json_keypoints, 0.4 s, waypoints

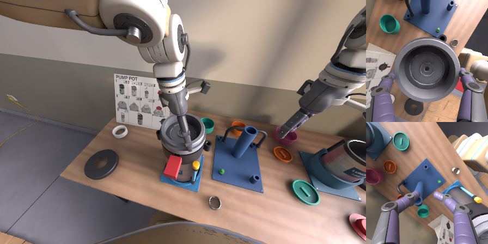R 318 -290 329, 0 1 -100, -50 87 0, 28, tips 0 -23 146, 0 22 147. L 352 3 303, 3 -14 -99, -97 -26 1, 126, tips 0 74 146, 0 -73 146. Base. Camera 102 -1 594, 68 1 -73, 1 -100 0
{"right": {"points": [318.3, -290.9, 448.5, 330.5, -311.0, 328.4, 306.4, -269.3, 328.6], "thumb": [0.0, -22.8, 146.0], "index": [0.0, 22.0, 146.5]}, "left": {"points": [348.5, 19.5, 421.7, 281.6, -16.4, 303.6, 422.6, 21.7, 302.4], "thumb": [0.0, 74.1, 145.8], "index": [0.0, -72.6, 146.0]}, "base": [0.0, 0.0, 0.000]}

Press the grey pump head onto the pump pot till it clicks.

{"right": {"points": [318.3, -290.8, 448.5, 330.7, -311.1, 328.4, 306.4, -269.2, 328.6], "thumb": [0.0, -22.1, 145.9], "index": [0.0, 21.3, 146.4]}, "left": {"points": [349.5, 19.8, 417.5, 287.0, -15.2, 299.7, 418.0, 20.1, 297.8], "thumb": [0.0, 34.0, 151.9], "index": [0.0, -15.6, 147.4]}, "base": [0.1, 0.1, 0.000]}
